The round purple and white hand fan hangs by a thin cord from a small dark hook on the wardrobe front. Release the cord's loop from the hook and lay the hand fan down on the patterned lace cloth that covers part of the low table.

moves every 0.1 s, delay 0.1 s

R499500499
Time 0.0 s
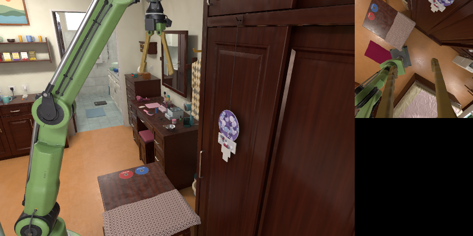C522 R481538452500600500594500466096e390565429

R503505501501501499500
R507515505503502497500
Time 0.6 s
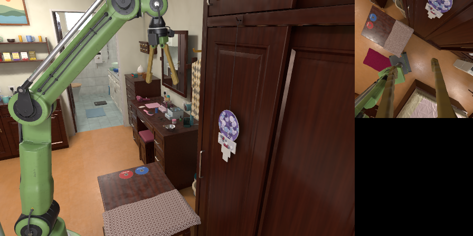C522 R487551458507599508592497461096e373561427

R522542521510506491500
R525543522510506491500
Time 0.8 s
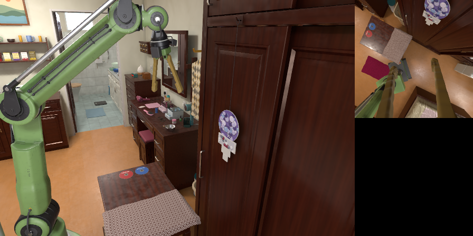C522 R491560463513598514590494457096e364560425

R525543522510506490500
R525542521511506490500
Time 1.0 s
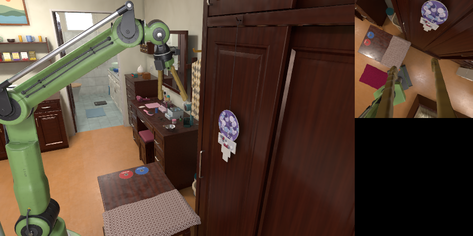C522 R497570469520596520588491453096e358560424

R526541521511506490500
R527541520511507490500
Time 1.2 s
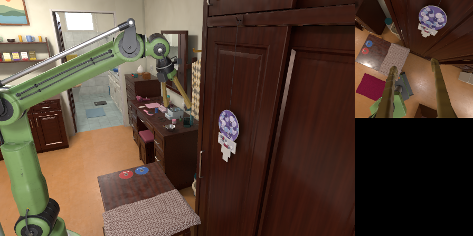C522 R502579474528592526585489448096e352560423

R528541520511507489500
R528540519512507489500
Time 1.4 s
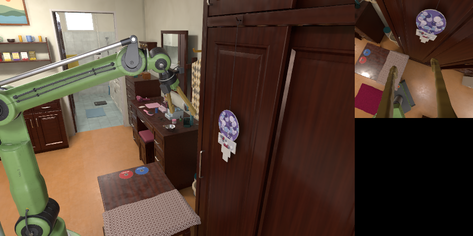C522 R508588478536588532581487443096e349560422

R529540519513507488500
R530540518513508488500
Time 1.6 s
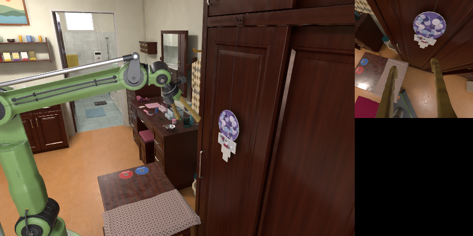C522 R514597483545581537577486437096e346560421

R530539516513508488500
R530538514512508488500
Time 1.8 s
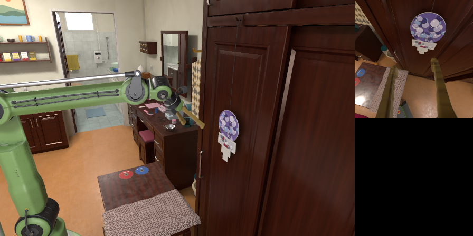C522 R520606487554573542572486432096e345560421

R528537511512508488500
R527536510513508488500
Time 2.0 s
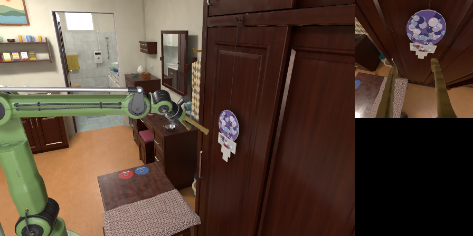C522 R526614490563564544566486426096e346560421

R527534508513507488500
R525533506513507488500
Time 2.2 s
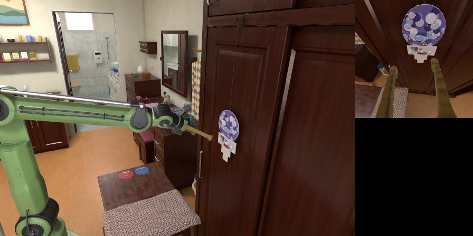C522 R532622493571554546561488421096e349560422

R523532503513508489500
R521531501512508489500
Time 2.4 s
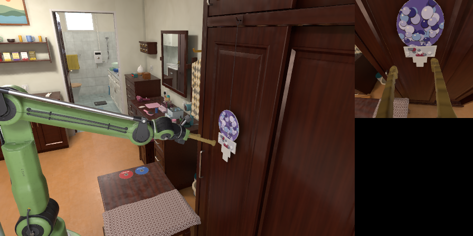C522 R537629494577542547555491417096e353560423

R519529498511507490500
R516526496510507491500
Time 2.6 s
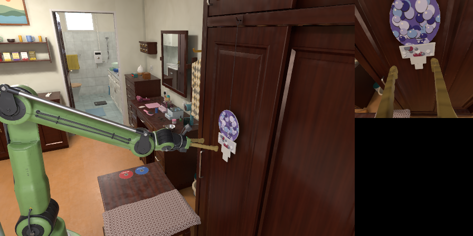C522 R542636495583532546550494413096e360560425

R512520495508506493500
R508514495506504495500
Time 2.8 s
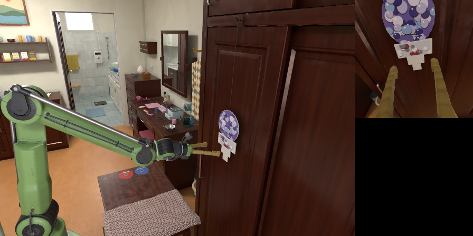C522 R545642495587523543545498411096e367560427

R505508494503502497500
hold
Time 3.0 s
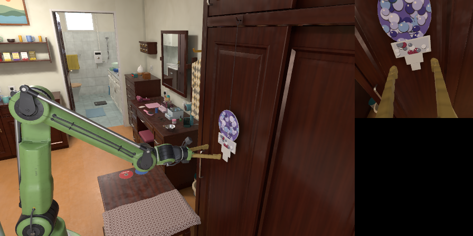C522 R546644494589518542542500409096e372561428

hold
hold
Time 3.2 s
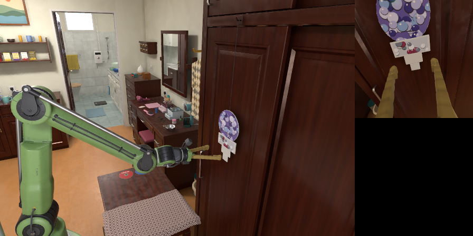C522 R547645494589517541542499409096e373561429

hold
hold
R500498495
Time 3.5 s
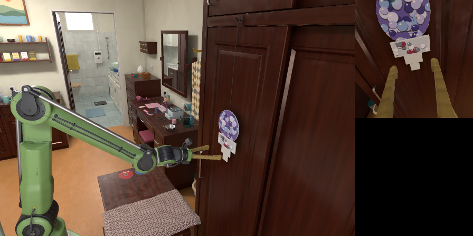C522 R547645494589518541542499409096e373561429

hold
R500499495
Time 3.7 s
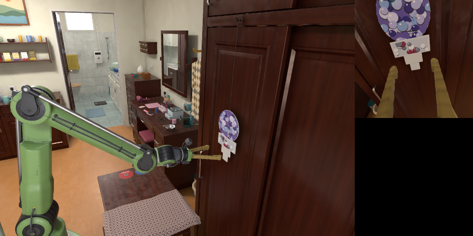C522 R547645494589518541542499409096e373561429

hold
R501499496501500500500
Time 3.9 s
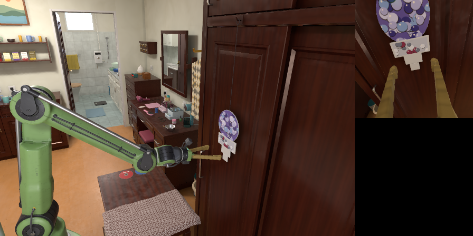C522 R547645494589518541542499409096e372561429

R504500498
R515503504
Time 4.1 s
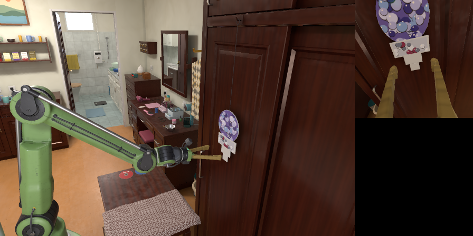C522 R547644494589518541542500409096e373561429

R527506510500499500500
R534507513
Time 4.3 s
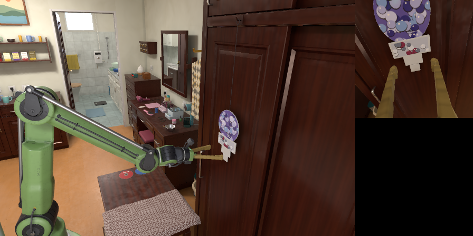C522 R551645496589517541542500409096e375562430

R531506511500499500496
R523504507
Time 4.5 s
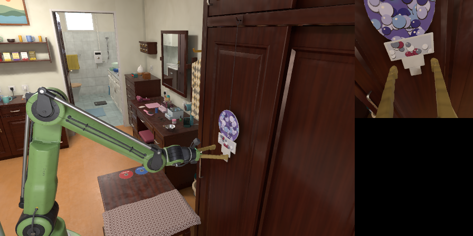C522 R558647500589518542543500409096e383563432

R515502503500500500467
R507500500
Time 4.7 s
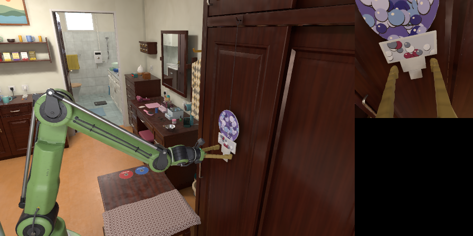C522 R562648501589518542543500410090e388565434

R503500498
hold
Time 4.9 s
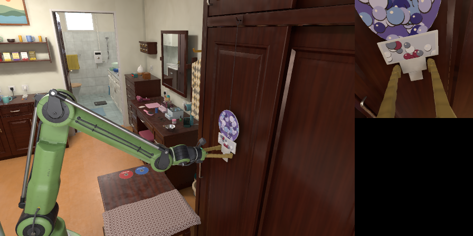C522 R563648502589518542542500409073e390566434

hold
R499496496
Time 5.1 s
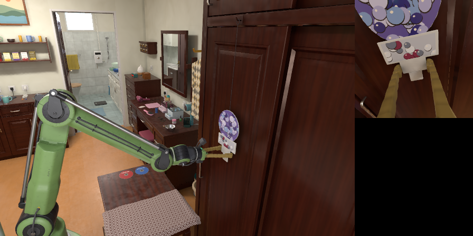C522 R563648502589518542542500409071e390566434

R497493495
R495491494
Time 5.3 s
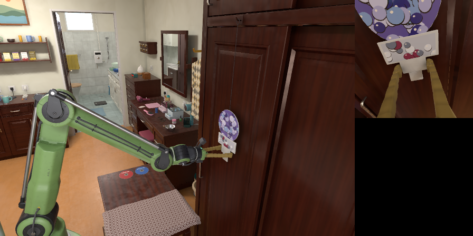C522 R563648502589518542542500409070e389566434

R494491493
R493491493
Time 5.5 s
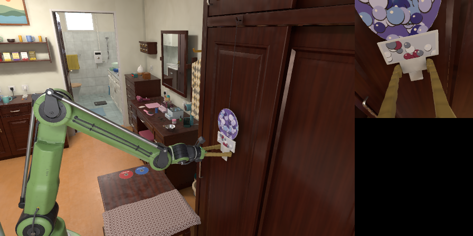C522 R562646501589518542542500409070e387565434

R490491491
R483492488
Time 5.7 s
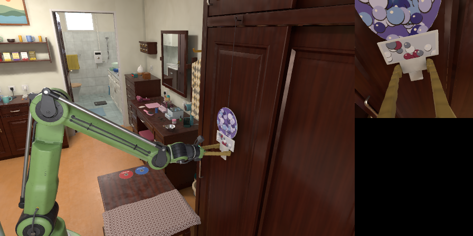C522 R560644501589518542542500409070e385564433

R478494486
R484497489
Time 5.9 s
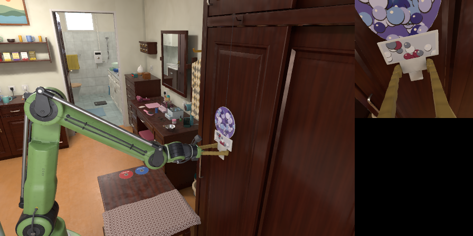C522 R556643499589518542542500409070e381563432

hold
hold
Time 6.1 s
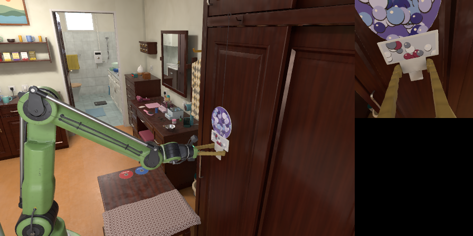C522 R553642497589518542542500409070e378562430

hold
R490504495498498499500
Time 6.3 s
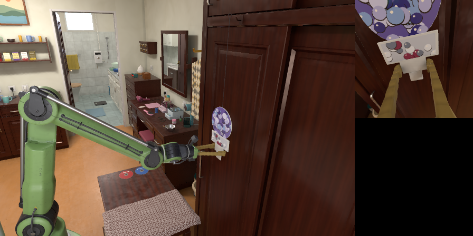C522 R553642497589518542542500409070e378562430

R480510495496495499500
R475512495493492498500
